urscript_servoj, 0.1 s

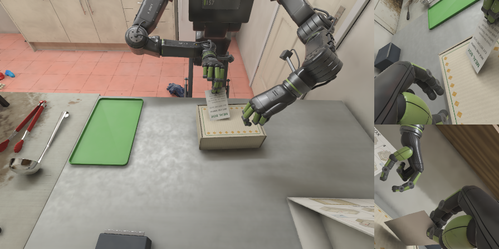R joints 55 26 -98 117 -39 -91 85, 489 -24 156, 81 -4 -59, 59 19 79, 0, tips 16 41 124, 23 53 125, 8 50 125, -10 43 56, -22 42 51. L joints 71 21 -58 53 89 -73 -50, 620 99 148, -1 -1 -100, -29 96 -1, 23, tips 15 -29 123, 23 -68 124, 6 -68 124, -10 -40 66, -21 -39 59. Torso joints 443. Base. Camera 1011 -104 588, -63 -3 -77, -5 100 1
servoj([0.9640, 0.4574, -1.7143, 2.0471, -0.6800, -1.5836, 1.4840]) # right
rq_move(255) # right
set_thumb([0.016, 0.041, 0.124]) # right
set_index([0.023, 0.053, 0.125]) # right
set_middle([0.008, 0.050, 0.125]) # right
set_ring([-0.010, 0.043, 0.056]) # right
set_little([-0.022, 0.042, 0.051]) # right
servoj([1.2425, 0.3578, -1.0183, 0.9223, 1.5607, -1.2728, -0.8778]) # left
rq_move(193) # left
set_thumb([0.015, -0.029, 0.123]) # left
set_index([0.023, -0.068, 0.124]) # left
set_middle([0.006, -0.068, 0.124]) # left
set_ring([-0.010, -0.040, 0.066]) # left
set_little([-0.021, -0.039, 0.059]) # left
set_torso([0.443])
set_base([0.000, 0.000, 0.0000])

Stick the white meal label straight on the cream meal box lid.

servoj([0.9873, 0.3446, -1.7024, 1.9073, -0.6453, -1.5658, 1.4351]) # right
set_thumb([0.015, 0.062, 0.116]) # right
set_index([0.022, 0.044, 0.120]) # right
set_middle([0.005, 0.041, 0.120]) # right
set_little([-0.021, 0.041, 0.052]) # right
servoj([1.2535, 0.3277, -1.0206, 0.8671, 1.5595, -1.2702, -0.9239]) # left
rq_move(197) # left
set_thumb([0.015, -0.027, 0.123]) # left
set_index([0.024, -0.069, 0.125]) # left
set_middle([0.006, -0.068, 0.125]) # left
set_ring([-0.010, -0.041, 0.066]) # left
set_base([0.000, 0.000, 0.0003])
